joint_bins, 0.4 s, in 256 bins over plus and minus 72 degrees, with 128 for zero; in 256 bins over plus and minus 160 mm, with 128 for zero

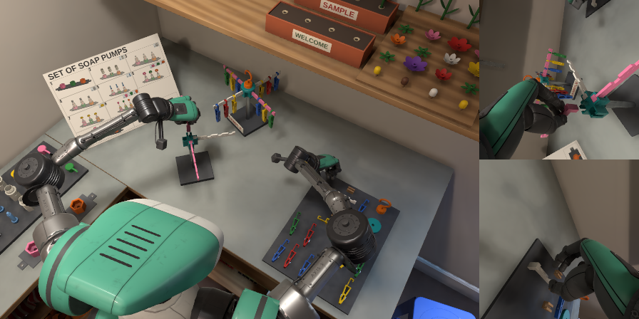R joints 116 30 -124 79 59 -73 63, 660 -272 63, -12 -48 -87, 97 -24 0, 21, tips 15 29 124, 24 64 125, 6 65 125, -10 40 66, -22 39 59. L joints 97 57 -70 104 72 -63 -16, 619 204 220, 41 27 -87, -58 82 -2, 0, tips 15 -40 125, 23 -53 126, 6 -55 125, -10 -43 56, -22 -42 51. Torso joints 179. Base. Camera -103 -246 1181, 54 20 -82, 35 -94 0

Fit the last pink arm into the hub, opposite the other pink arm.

127 128 128 127 127 129 129 55 128 128 128 128 128 128 128 128 128 128 128 128 128 128 128 127 128 127 128 127 129 128 0 128 129 128 129 127 128 128 128 128 128 128 128 128 128 128 128 128 128 128
